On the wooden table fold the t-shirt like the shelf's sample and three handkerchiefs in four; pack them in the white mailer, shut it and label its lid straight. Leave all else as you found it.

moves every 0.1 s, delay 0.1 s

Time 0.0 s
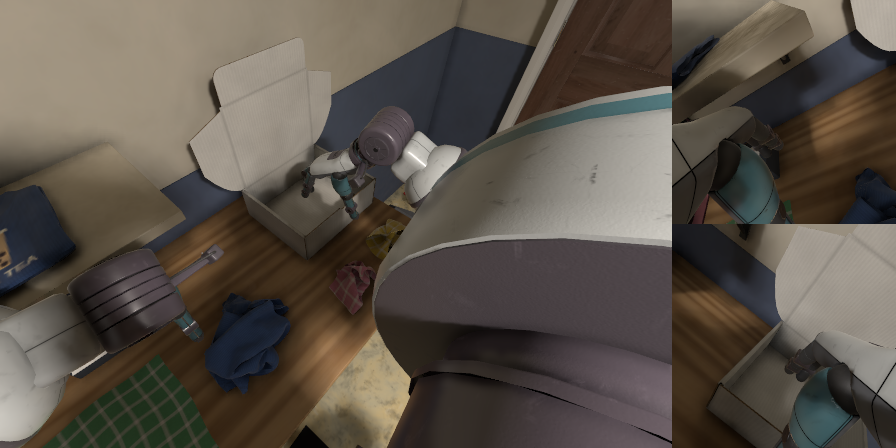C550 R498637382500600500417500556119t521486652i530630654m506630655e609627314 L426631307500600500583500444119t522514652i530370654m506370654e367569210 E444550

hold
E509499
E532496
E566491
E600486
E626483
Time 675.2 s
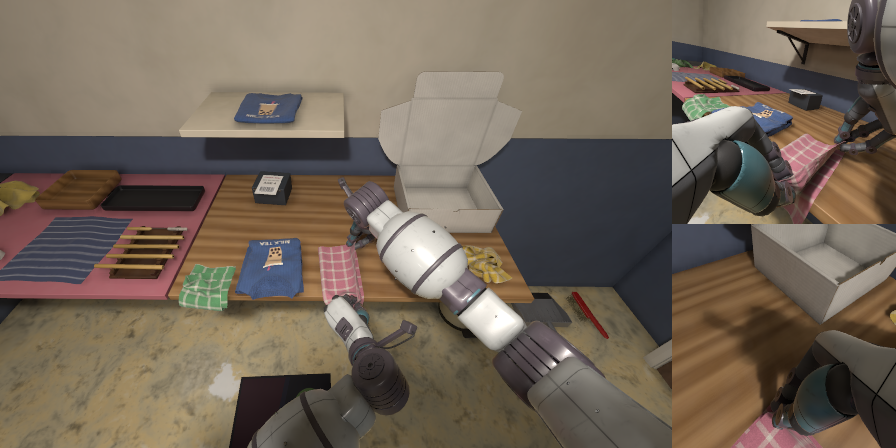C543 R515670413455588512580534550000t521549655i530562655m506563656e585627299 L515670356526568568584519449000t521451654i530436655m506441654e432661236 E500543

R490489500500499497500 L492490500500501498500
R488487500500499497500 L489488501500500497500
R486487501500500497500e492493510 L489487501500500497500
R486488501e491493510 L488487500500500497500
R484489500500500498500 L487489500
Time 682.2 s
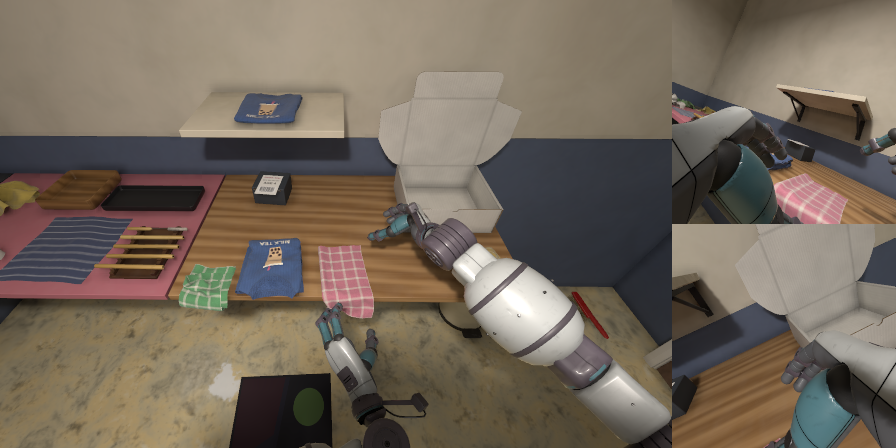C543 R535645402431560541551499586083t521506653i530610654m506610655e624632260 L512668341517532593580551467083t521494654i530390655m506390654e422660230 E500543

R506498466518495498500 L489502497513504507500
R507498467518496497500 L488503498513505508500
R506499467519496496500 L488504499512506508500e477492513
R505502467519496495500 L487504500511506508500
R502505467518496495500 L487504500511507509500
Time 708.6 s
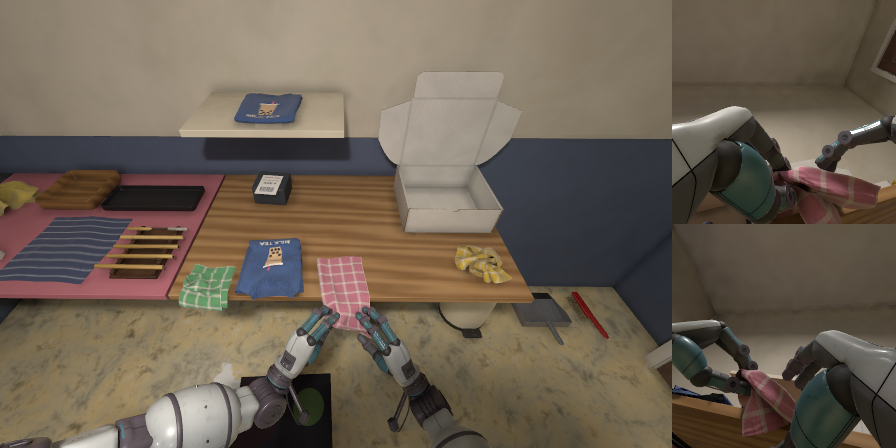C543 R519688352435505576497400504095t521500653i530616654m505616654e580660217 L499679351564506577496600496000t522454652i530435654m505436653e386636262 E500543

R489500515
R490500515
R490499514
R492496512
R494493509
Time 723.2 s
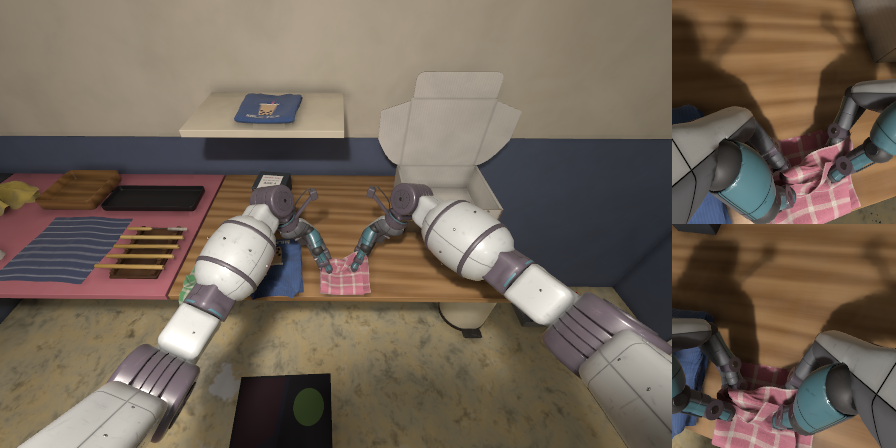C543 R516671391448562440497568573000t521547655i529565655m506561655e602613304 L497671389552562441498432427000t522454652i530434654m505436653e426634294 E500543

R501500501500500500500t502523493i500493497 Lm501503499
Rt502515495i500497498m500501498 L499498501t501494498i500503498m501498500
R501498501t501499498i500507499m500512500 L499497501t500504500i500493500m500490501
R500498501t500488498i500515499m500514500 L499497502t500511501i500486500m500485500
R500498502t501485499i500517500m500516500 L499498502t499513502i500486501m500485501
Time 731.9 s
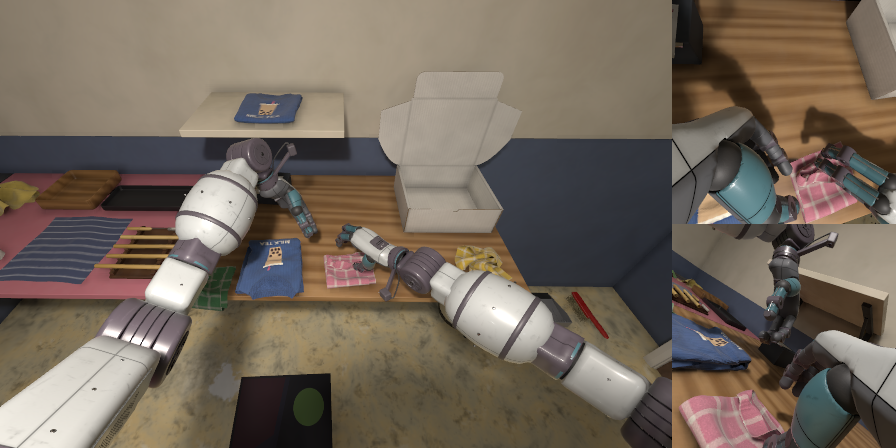C543 R511668399463583543447444563063t521516653i530600654m506600654e621624277 L484649404552562441498432427027t521465653i530418654m506418654e423620308 E500543

R489496505
R491495505
R492494506
R493494507
R494494508
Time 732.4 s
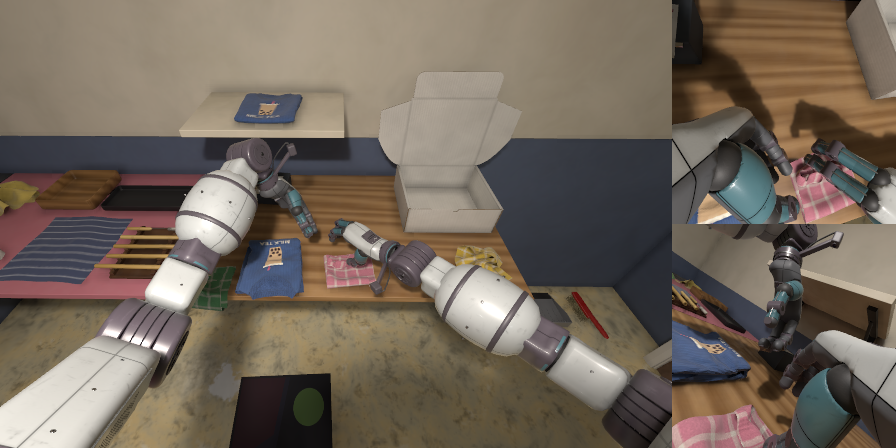C543 R506665402463583543447444563063t521516653i530600654m506600654e617625280 L484649404552562441498432427027t521465653i530418654m506418654e423620308 E500543

R496495509
R497497510
R499499510
R500500507
R500501502
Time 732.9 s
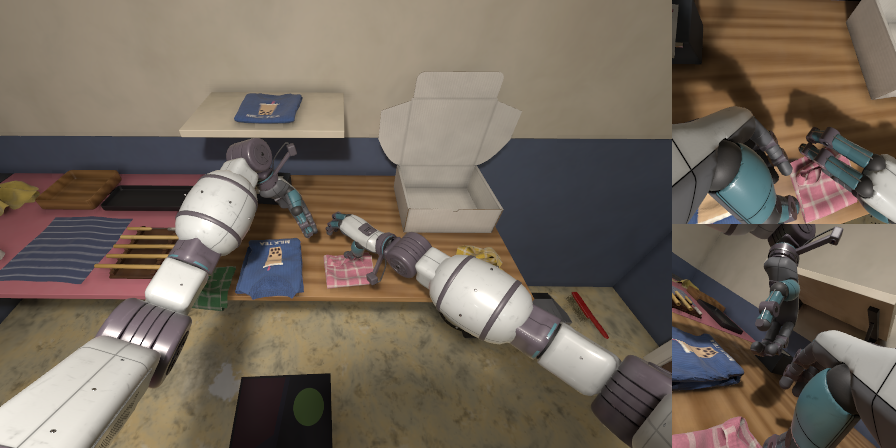C543 R505664407463583543447444563064t521516653i530600654m506600654e616623284 L484649404552562441498432427027t521465653i530418654m506418654e423620308 E500543

hold
hold
hold
hold
R501502498 L499497498
R503504496 L498494496
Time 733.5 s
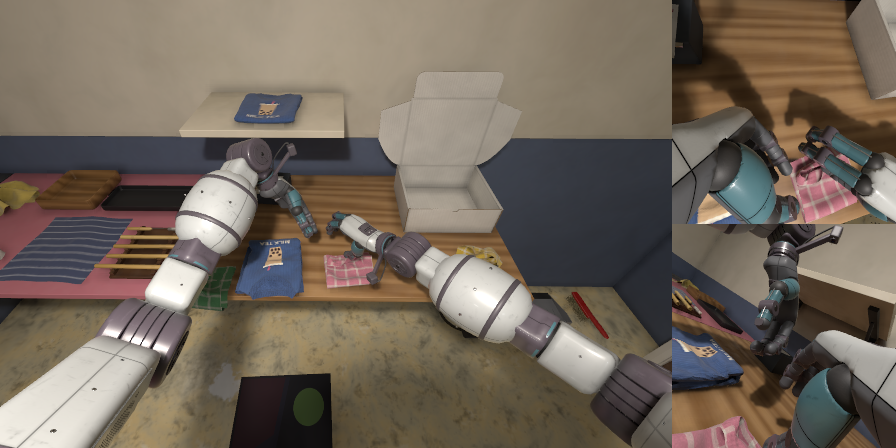C543 R505664407463583543447444563064t521516653i530600654m506600654e616623284 L484649404552562441498432427027t521465653i530418654m506418654e423620307 E500543

R504506493 L497493495
R503506491 L497494494
R501506490 L497493495
R499504491 L497493495e493500498
R496504493 L497492495
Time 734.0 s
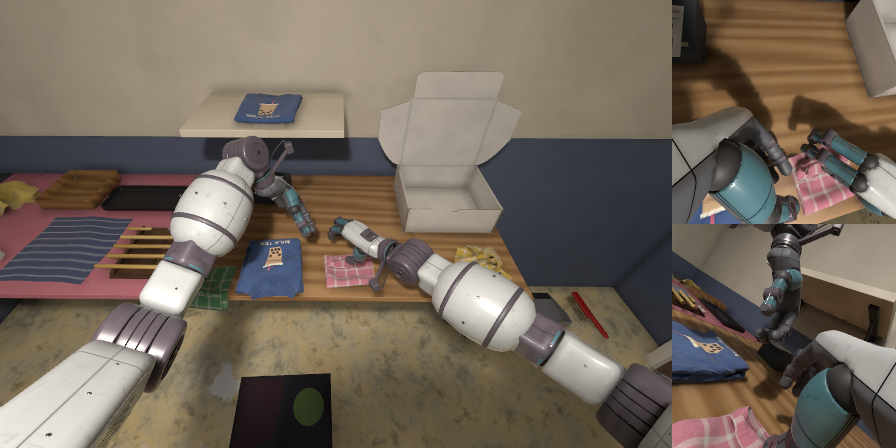C543 R506667403463583543447444563064t521516653i530600654m506600654e617626280 L482645401552562441498432427027t521465653i530418654m506418654e421621306 E500543

R492502496 L497493495
R489500499 L496493495
R488499500 L496494495
R489499500 L497494495
R490499501 L498494495
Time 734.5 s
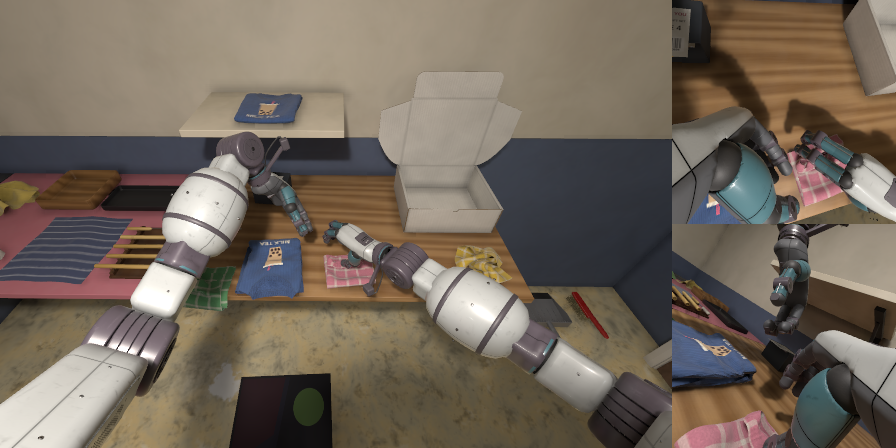C543 R501667401463583543447444563064t521516653i530600654m506600654e613629279 L481642398552562441498432427027t521465653i530418654m506418654e418621305 E500543

R490498502 L498493495
R490498502 L497493495
R491497503 L497493495e492499498
R493496504 L497494495e489497498
R494494506 Le492497499
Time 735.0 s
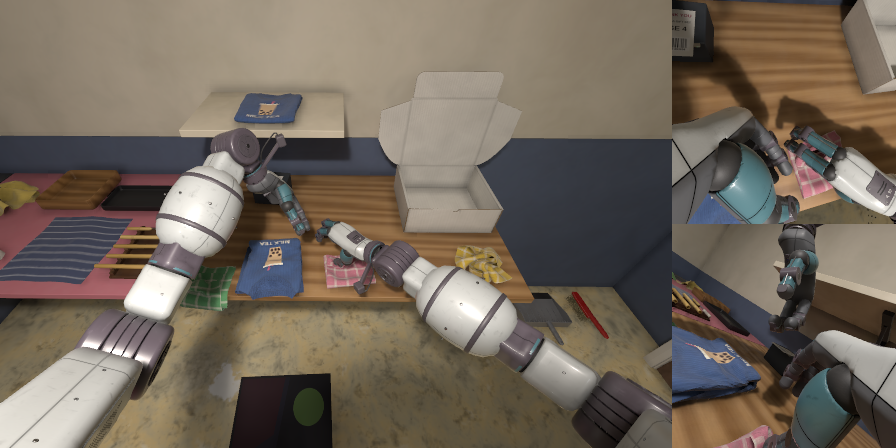C543 R496666402463583543447444563064t521516653i530600654m506600654e609630281 L480638395552562441498432427027t521465653i530418654m506418654e415621303 E500543

R496494507 L499498499
R498496508
R499496510
R499497511
R500500510
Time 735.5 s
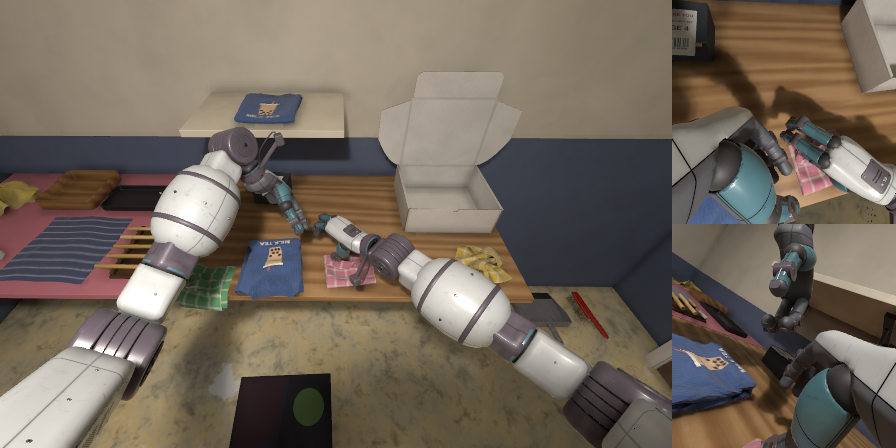C543 R495664407463583543447444563064t521516653i530600654m506600654e607628285 L479638395552562441498432427027t521465653i530418654m506418654e414621303 E500543

R501503510
R502504510
R502503507
hold
hold
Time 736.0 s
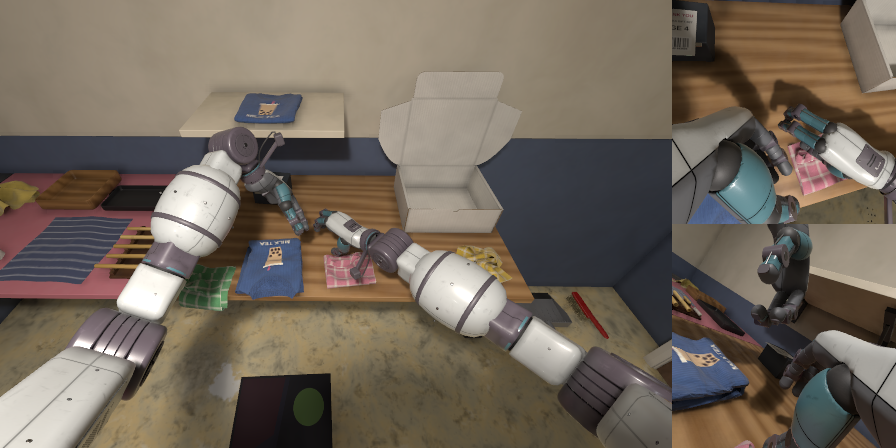C543 R495665411463583543447444563064t521516653i530600654m506600654e606626288 L479638395552562441498432427027t521465653i530418654m506418654e414621303 E500543

hold
R506493497498500498500t500506500i500497500m500497500
R513486494496500496500t500508500i500495500m500495500
R523481489493500494500e527477504
R530485482490500492500t500505500i500495500m500495500e534472503
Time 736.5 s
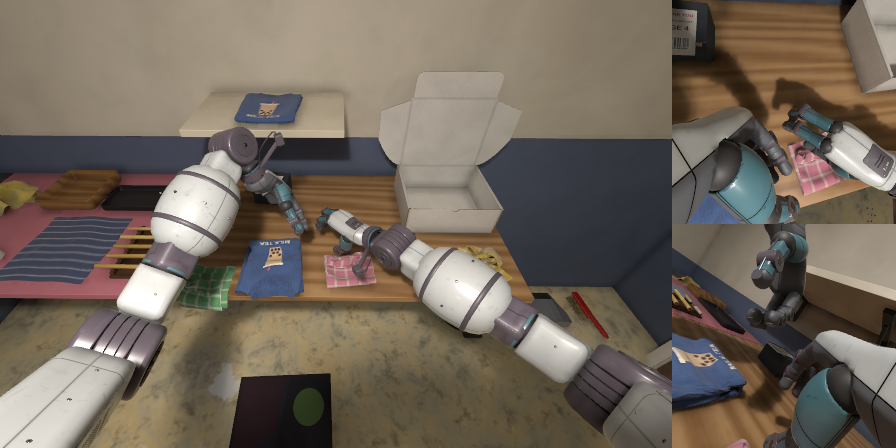C543 R499661409467585540445448565055t521522653i530596654m506597654e612622289 L479637395552562441498432427027t521465653i530418654m506418654e414621303 E500543

R536489478490500491500t500503500i500496500m500495500e536471499
R536497475489500491500i500496500m500495500
R531499479491500493500t500503499i500498500m500499500
R522500484493499495500t500501500m500499500
R511500491496499497500t500501500i500499500
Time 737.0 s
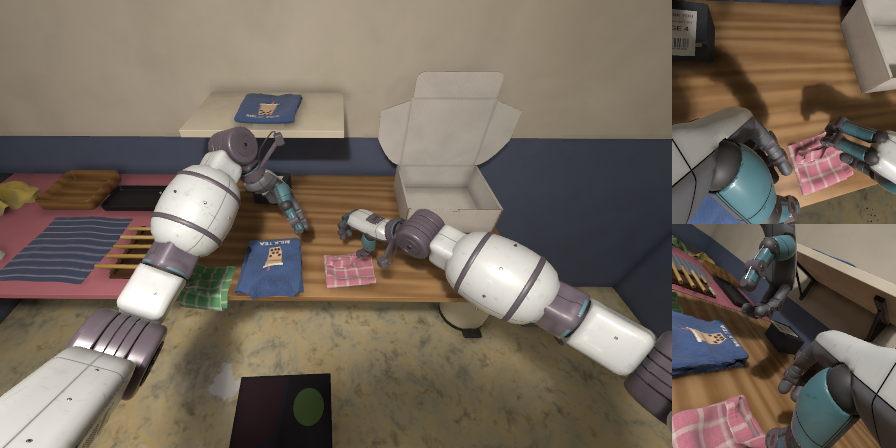C543 R516658398479594525439467572044t521526653i530591654m506591654e627610287 L479638395552562441498432427027t521465653i530418654m506418654e414621304 E500543

Rt500505500i500496500m500497500
Rt500501500i501500500m499500500
R500500500t500499500m500500501
R500501500t500500501i500499500m500499500
R499505501t500504500i500496500m500495500
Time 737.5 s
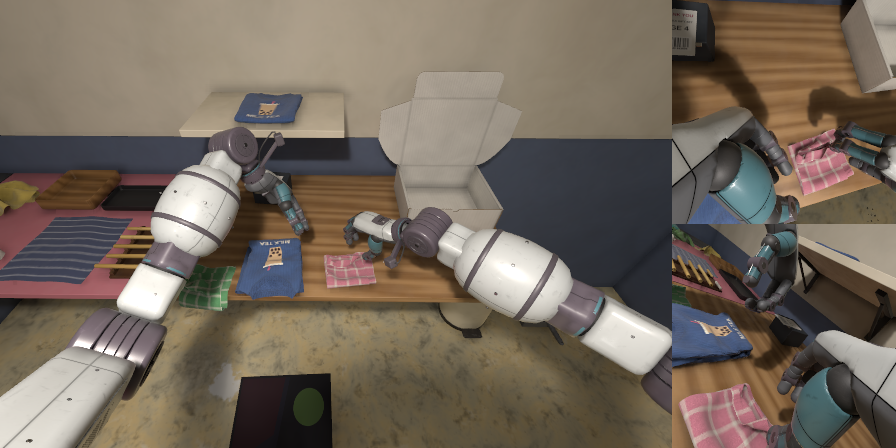C543 R518658396481595523438470573043t521527653i530590654m506590655e628609287 L479638395552562441498432427027t521465653i530418654m506418654e414621303 E500543

R498509503m500494500
R497514505i500496500m500495500
R496518507i499500500m500500499
R497521505t500506499i500497500m500499499
R498521504t500501500i500498500m500499500
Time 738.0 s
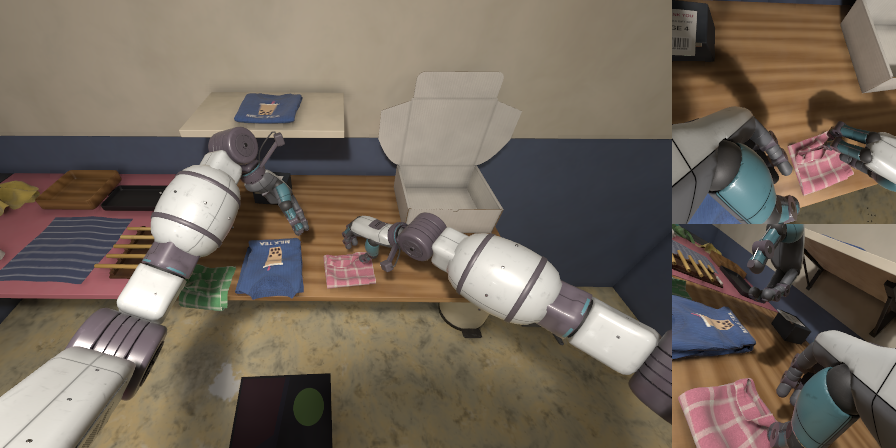C543 R517666399481595523438470573032t521533653i530586654m506585654e625612287 L479638395552562441498432427027t521465653i530418654m506418654e414621303 E500543

R499518502t500502500
R499513501t501506499i500495499m500497500
R500506500t500499500i499500500m501500500
Ri500501500m500500501
R500500500i500502501m500501501
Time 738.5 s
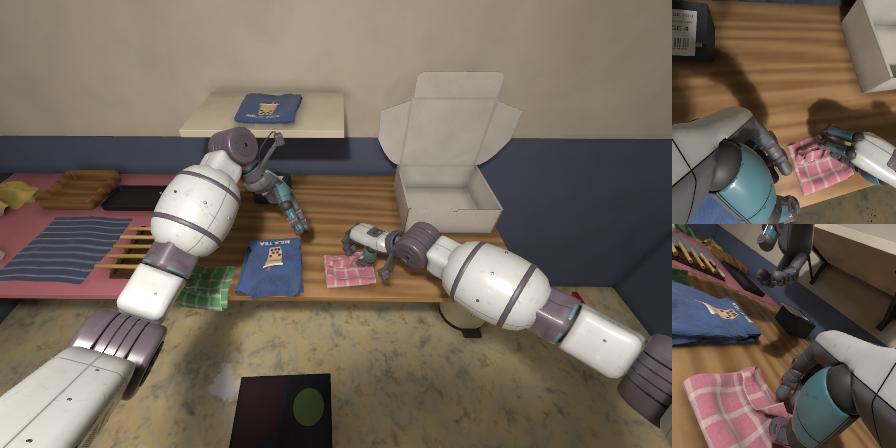C543 R516671399481595523438470572027t522535653i529582654m506583654e623614287 L479638395552562441498432427027t521465653i530418654m506418654e414621303 E500543

hold
Rm500500499
hold
Rt500503501i500496500m500495500
Rt500504500i500494500
Rt500505500i500494500
Rt500506500i500494500m500494500
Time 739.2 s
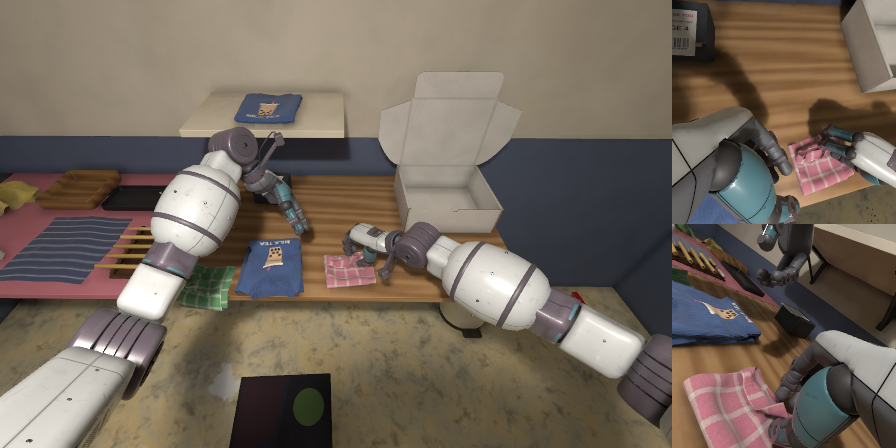C543 R516672399481595523438470573022t521537653i530578655m506579655e623614287 L479638395552562441498432427027t521465653i530418654m506418654e414621303 E500543

Ri500494500m500494500
Rt500504500i500494500m500494500
Rt500505500i500494500m500494500
Rt500505500i500494500m500494500
Rt500505500i500493500m500494500
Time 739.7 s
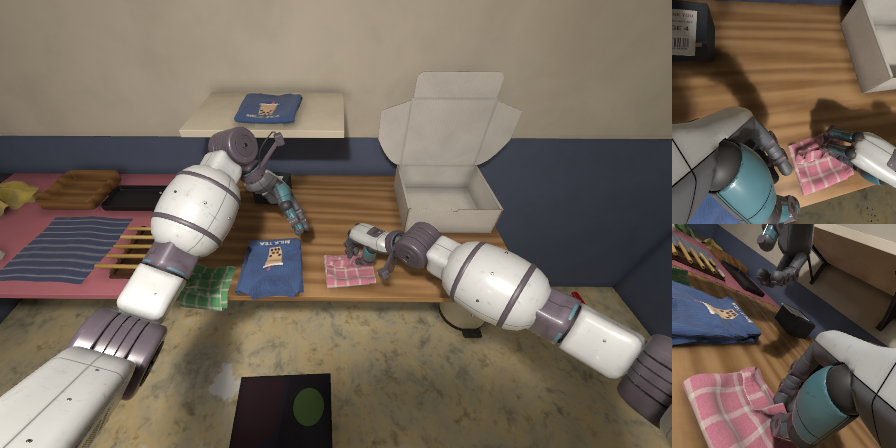C543 R516672399481595523438470573006t522544654i530570655m506570655e622614287 L479638395552562441498432427027t521465653i530418654m506418654e414621304 E500543

Rt500505500i500493500m500494500
Rt500505500i500493499m500494499
Rt500505500m500494500
Rt500507499m500496499
Rt500504499i500496499m500499500
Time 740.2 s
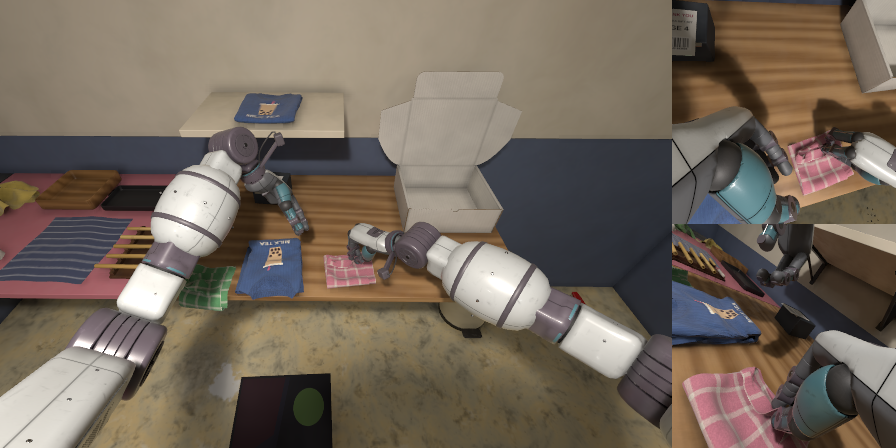C543 R516672399481595523438470573000t522547654i530565655m506563655e622614287 L479638395552562441498432427027t521465653i530418654m506418654e414621304 E500543

Rt500510497i500492497m500497498
Rt501515495i499488496m500495498
Rt501519494i499488496m500494497
Ri499489496
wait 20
R500498501499502499500
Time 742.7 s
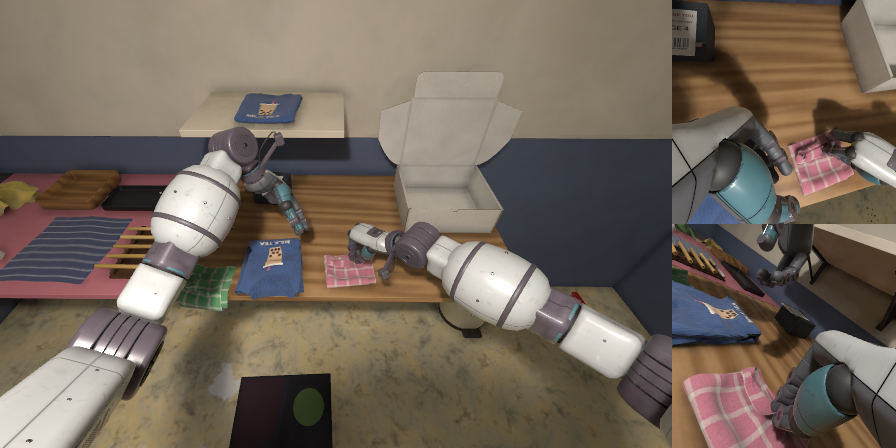C543 R516672399481595523438470572000t521548654i530561655m505561655e622614287 L479638395552562441498432427027t521465653i530418654m506418654e414621304 E500543

R501496502498504499500
R501494503496506498500
R501493504495508497500
R501491506495509497500
R501492506495509497500
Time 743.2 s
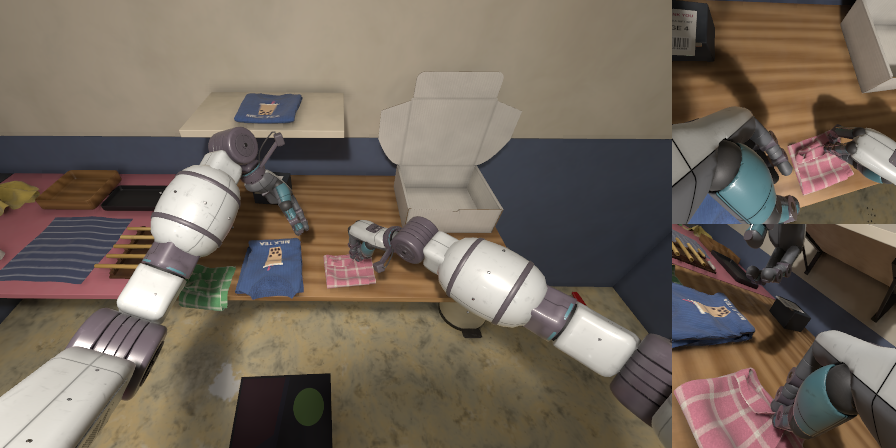C543 R517669400485597519443476579000t521548654i530561655m505561655e620616288 L479638395552562441498432427027t521465653i530418654m506418654e414621304 E500543

R503493507495508497500
R503495507496508497500t502518494
R505497508496508496500
R505497508496508497500
R504497507496506497500
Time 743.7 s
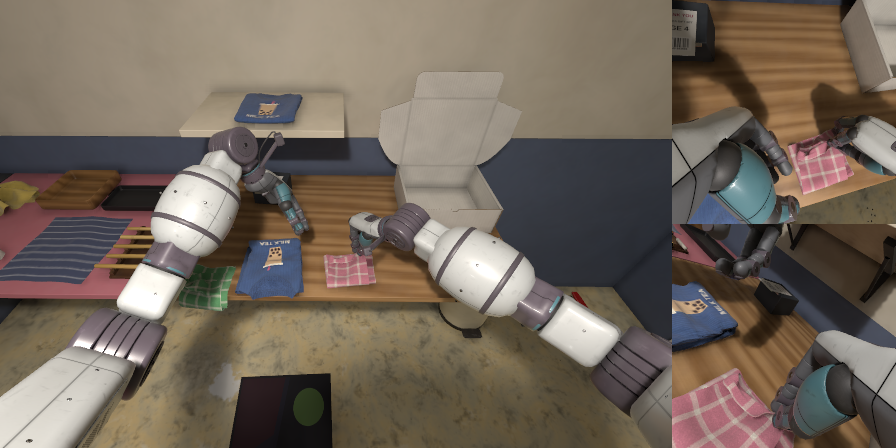C543 R519666404493599512456486589000t521548654i530561655m505561655e615616293 L479638395552562441498432427027t521465653i530418654m506418654e414621304 E500543

R502499505497504498500
R501499503
hold
hold
hold
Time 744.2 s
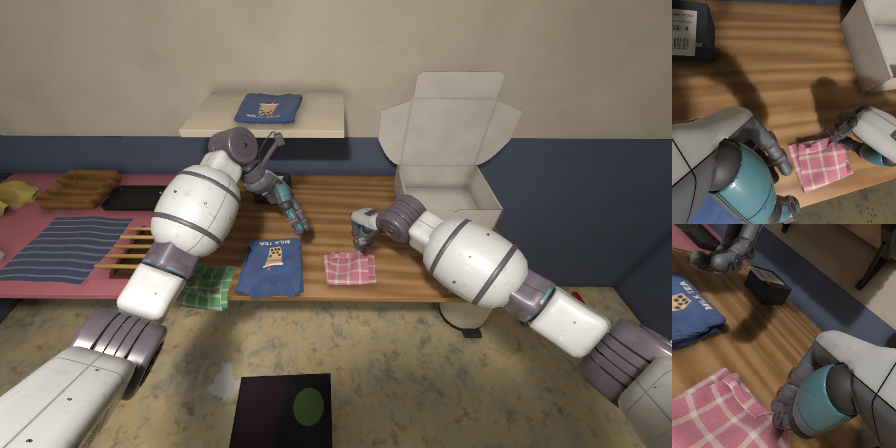C543 R520666406496600509460490591000t521548654i530561655m505561655e613616294 L479638395552562441498432427027t521465653i530418654m506418654e414621304 E500543

hold
L501501500503500501500t500504500i500496500m500496500
L501502499507500503500t500508500i500492500m500492500
R500500500500501500500 L502502498511500505500t500511500i500490500m500489500
L502502498515500507500t500512500i500489500m500489500
L503503497516500507500
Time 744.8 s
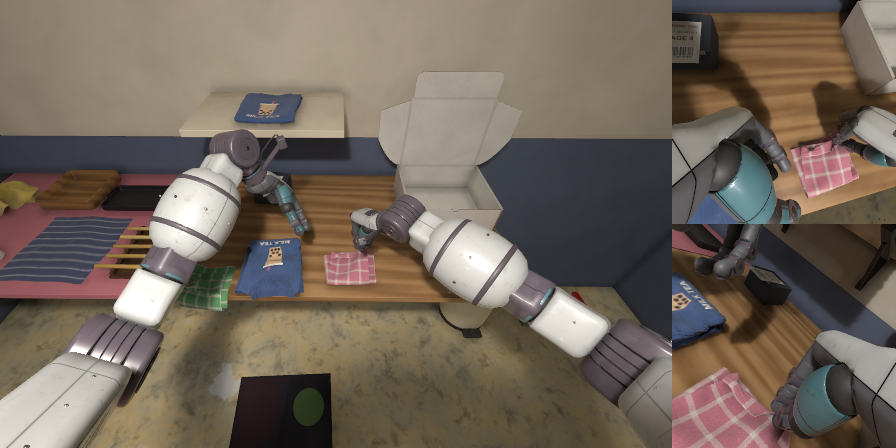C543 R520666406496600509461490592000t521548654i530561655m505561655e613616294 L480639395549571449501441419044t521474653i530410654m506409654e411623300 E500543

L504505496516500507500
L504505497516500507500
R500500500 L504505497516500508500
L506506497516500508500
L506507497516500507500
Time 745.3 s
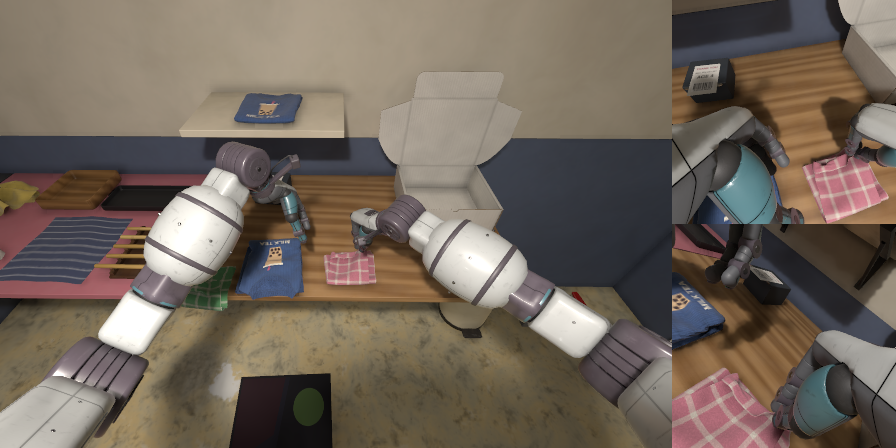C543 R520666406496600509461490592000t521548654i530561655m505561655e613616294 L481642394537589473507468406056t521480653i530404654m506404654e406629291 E500543

L507508497516500507500
L508509497516500507500
L510510497516500507500
L511510497516501507500
L511511497516501508500
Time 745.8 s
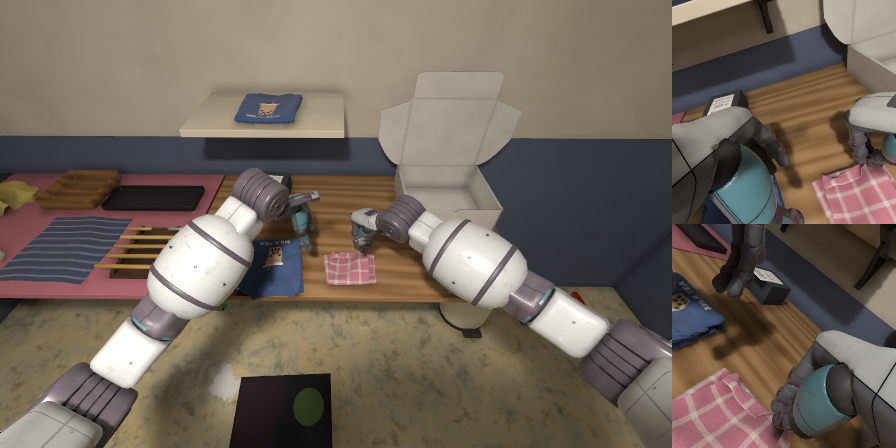C543 R520666406496600509461490592000t521548654i530561655m505561655e613616294 L485647394525597500510497400056t521480653i530404654m506404654e404634283 E500543

L511511498517500508500
L512513499517500507500
L513513499516500507500
L515514500516500507500e507512485
L516515500516500507500e509512485
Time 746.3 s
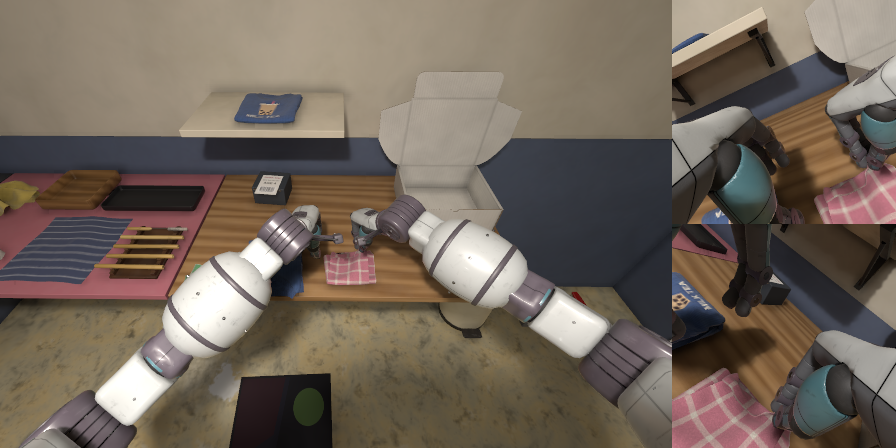C543 R520666406496600509461490592000t521548654i530561655m505561655e613616294 L490653395512595528507528404056t521480653i530404654m506404654e406641274 E500543

L517517502516500508500e512513485
L518519503516500508500
L519522505514500506500
L520524506511501505500
L516521506507500503500
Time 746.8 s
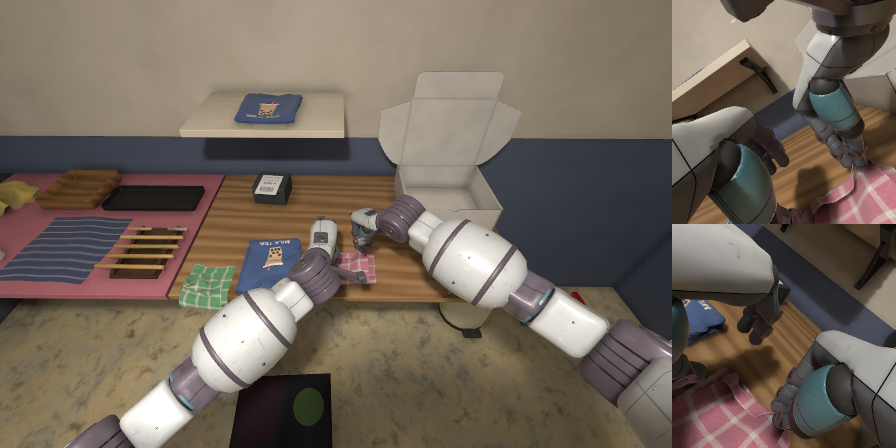C543 R520666406496600509461490592000t521548654i530561655m505561655e613616294 L499662397501585553502553415056t521480653i530404654m506404654e415647268 E500543

L512516506
L506510503
hold
hold
hold
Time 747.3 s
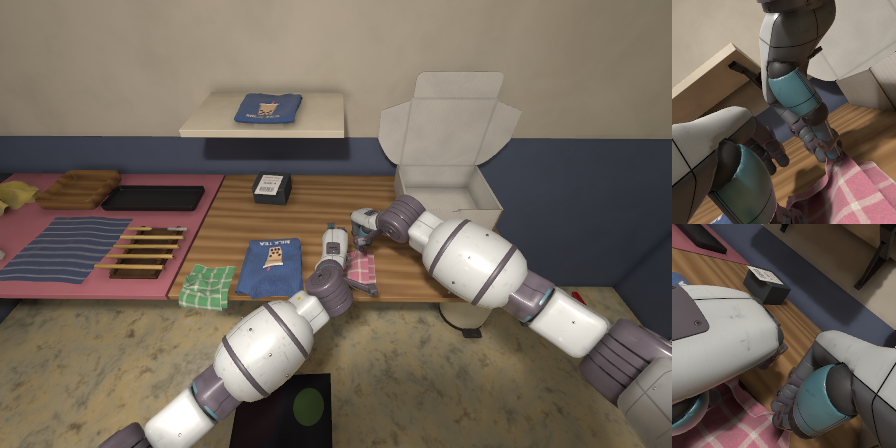C543 R520666406496600509461490592000t521548654i530561655m505561655e613616294 L504667399499583556501556417056t521480653i530404654m506404654e419649267 E500543

L499502503
L500505506
L500506508e500497506
L500506508
L499504509
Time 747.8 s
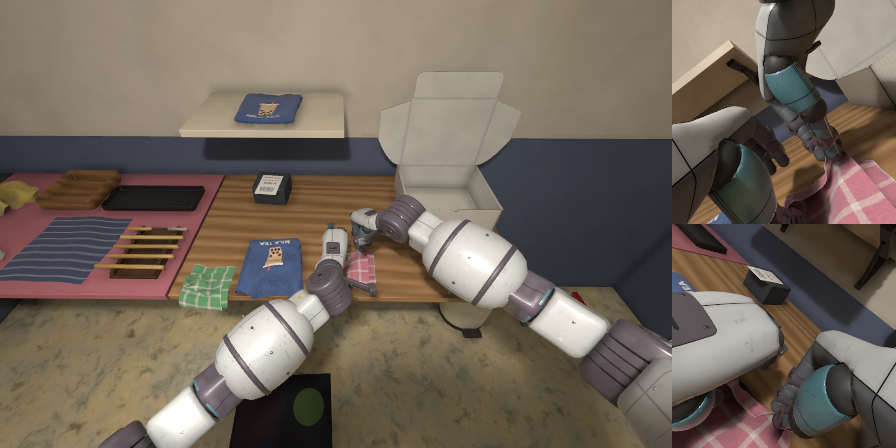C543 R520666406496600509461490592000t521548654i530561655m505561655e613616294 L503669402499583556501556417056t521480653i530404654m506404654e419648269 E500543

L500502509
L500499509
L501498508
L500497507
L500496507
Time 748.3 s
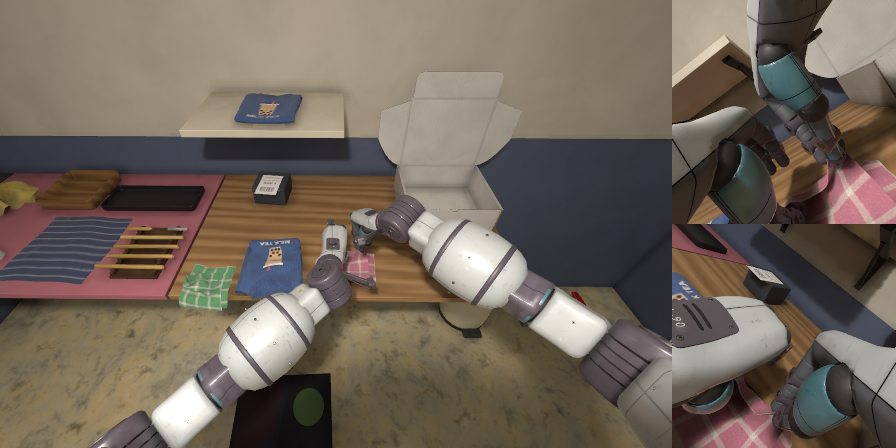C543 R520666406496600509461490592000t521548654i530561655m505561655e613616294 L504670406499583556501556417056t521480653i530404654m506404654e421647272 E500543

L499494507
L499494507
L499494507
L499494507
L499495508
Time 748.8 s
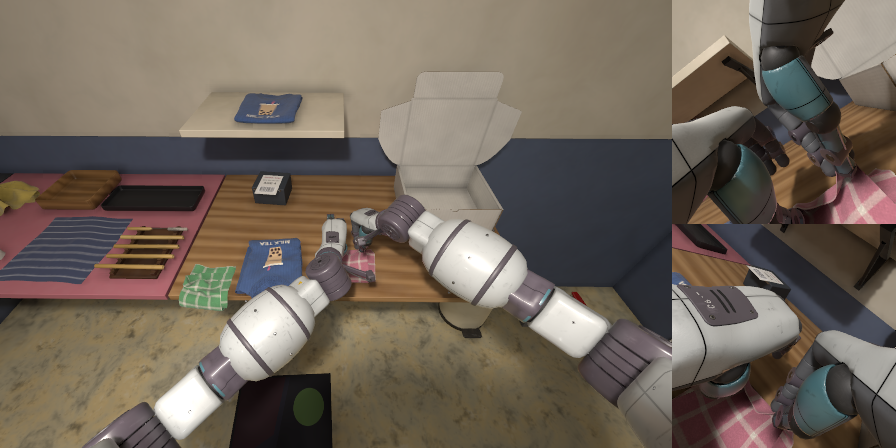C543 R520666406496600509461490592000t521548654i530561655m505561655e613616294 L503667410499583556501556417056t521480653i530404654m506404654e422646275 E500543

L499496508
L499498509
L498499509
L498501510
L498503509e499496507
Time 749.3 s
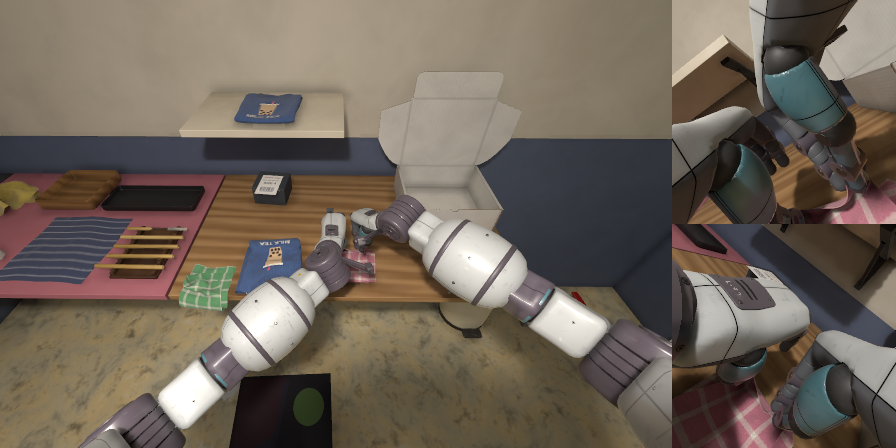C543 R520666406496600509461490592000t521548654i530561655m505561655e613616294 L502666414499583556501556417056t521480653i530404654m506404654e423644278 E500543

L499505509
L499505508
L500502505
hold
hold
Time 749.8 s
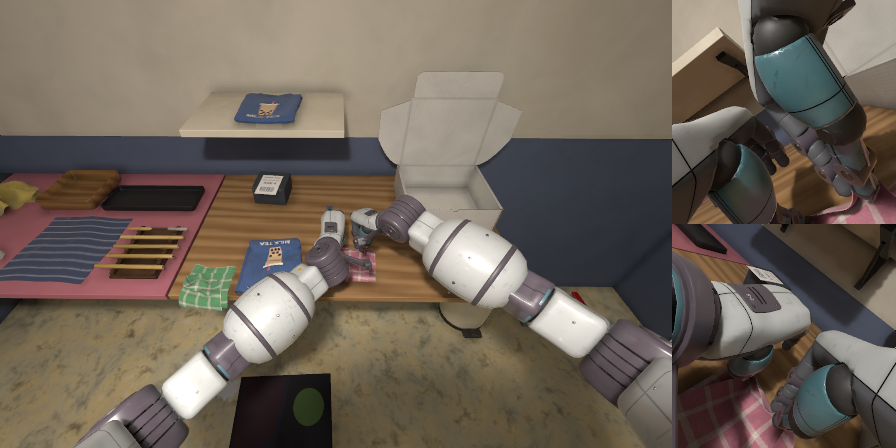C543 R520666406496600509461490592000t521548654i530561655m505561655e613616294 L502667418499583556501556417056t521480653i530404654m506404654e423643280 E500543

L500500499t500497500i500501500m500502500
L500501498t500494500i500505500m500505500
L500502497
L500502497t500495500i500504500m500505500
L501502497t500497500i500504500m500505500
L501502498t500497500i500504500m500505500
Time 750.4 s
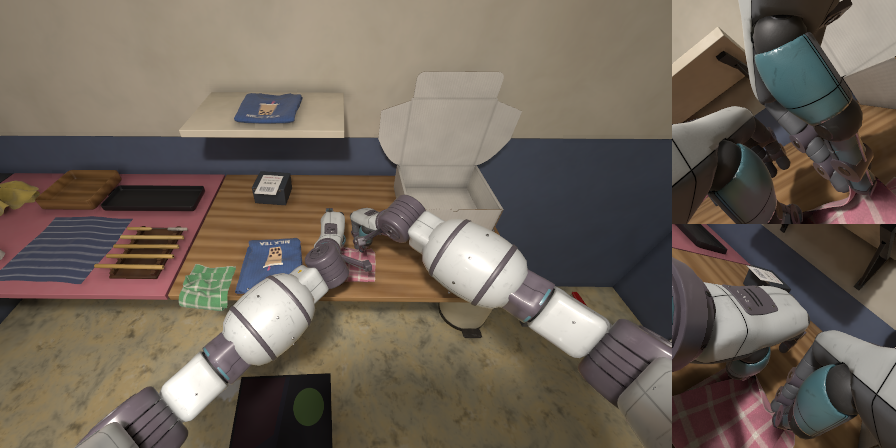C543 R520666406496600509461490592000t521548654i530561655m505561655e613616294 L502668417499583556501556417045t522474653i530409654m506410654e423644279 E500543

L501502498t500497500i500504500m500505500
L500502497t500497500i500504500m500505500
L500502497t500497500i500504500m500505500
L500502497t500497500i500504500m500505500
L501502497t500496500i500504500m500505500
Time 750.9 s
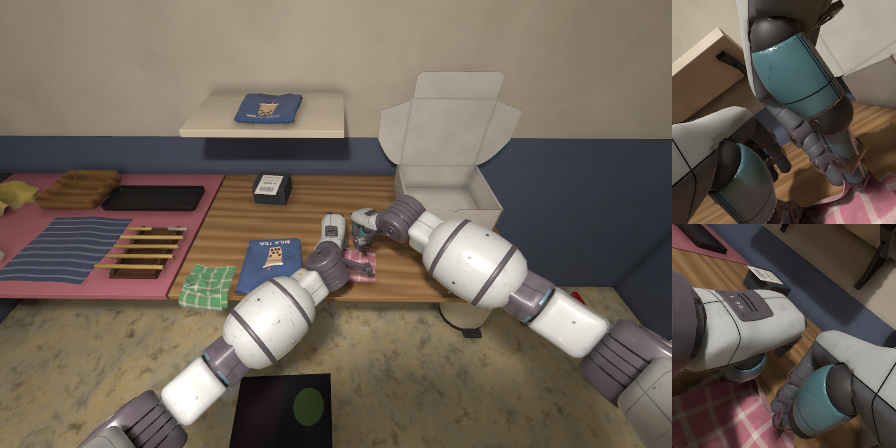C543 R520666406496600509461490592000t521548654i530561655m505561655e613616294 L502669416499583556501556417034t522470653i530415654m506417654e423645278 E500543

L501502497t500496500i500504500m500505500
L501502497t500496500i500504500m500505500
L500502497t500496500i500504500m500505500
L500502497t500496500i500504500m500505500
L500501498t500496500i500504500m500505500
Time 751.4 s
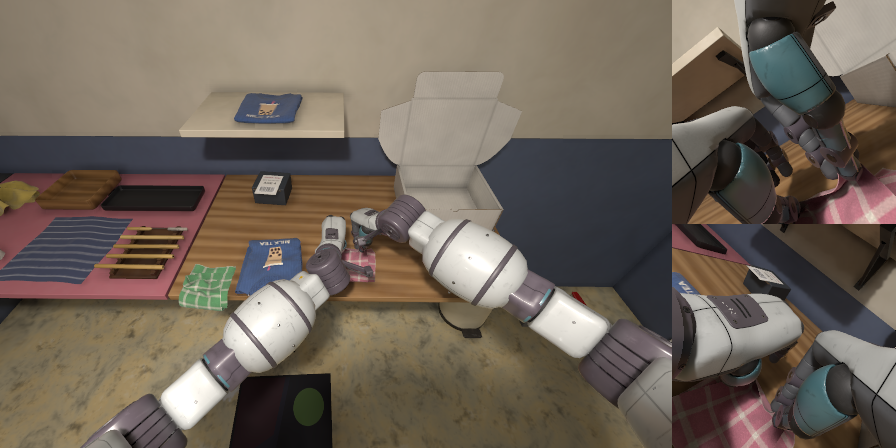C543 R520666406496600509461490592000t521548654i530561655m505561655e613616294 L503670414499583556501556417023t522466653i530421654m506424655e423645277 E500543

L501501498t500496500i500504500m500505500
L501502498t499496500i500504500m500505500
L501502497t499496500i500504500m500505500
L500501497t500496500i500504500m500505500
L500501498t500496500i500505500m500505500
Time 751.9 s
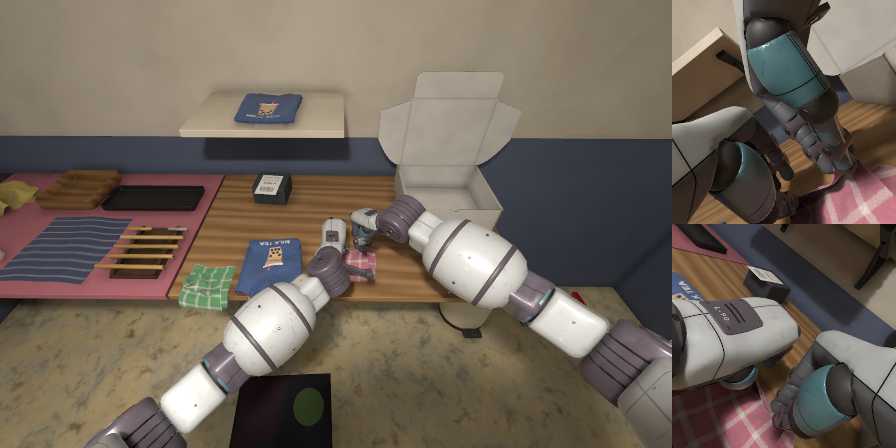C543 R520666406496600509461490592000t521548654i530561655m505561655e613616294 L503671413500583556501556417009t521459653i530427654m506432655e423646275 E500543

L500501499t500496500i500505500m500505500
L500501499t500496500i500505500m500505500
Lt500495500i500505500
Lt500495500i500505500
Lt500495500i500505500
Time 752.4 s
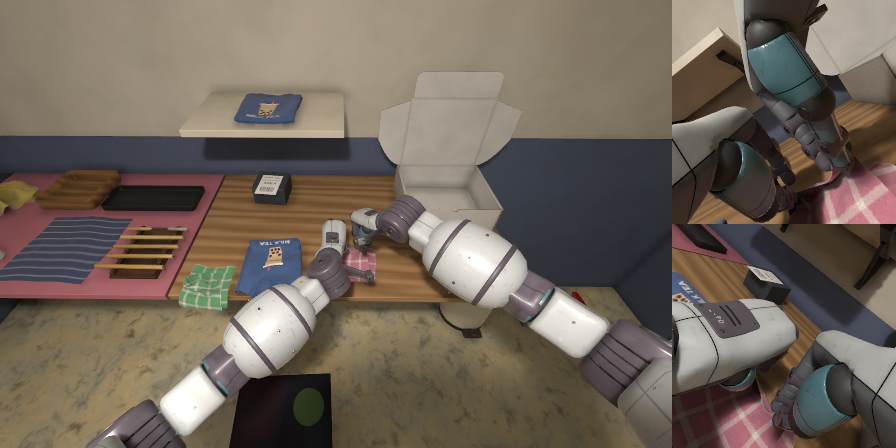C543 R520666406496600509461490592000t521548654i530561655m505561655e613616294 L503671412499583556501556417000t522453653i530434655m506439655e423646275 E500543

Lt500495500i500505499
Lt500495500
Lt500493500
Lt500495498i500504499m500501499
Lt501490496i499508497m500503498
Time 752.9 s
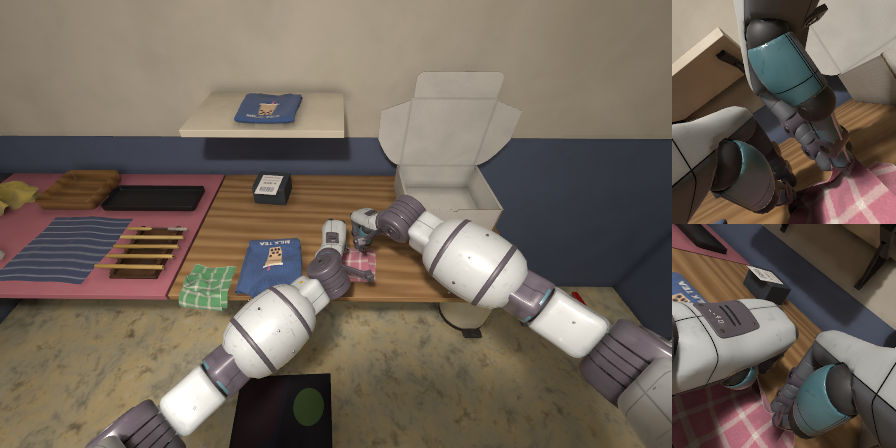C543 R520666406496600509461490592000t521548654i530561655m505561655e613616294 L503671412499583556501556417000t521450655i530436655m506439655e423646275 E500543

Lt501485494i499512495m500505497
Lt502483494i499513495
hold
Lm501504498
hold
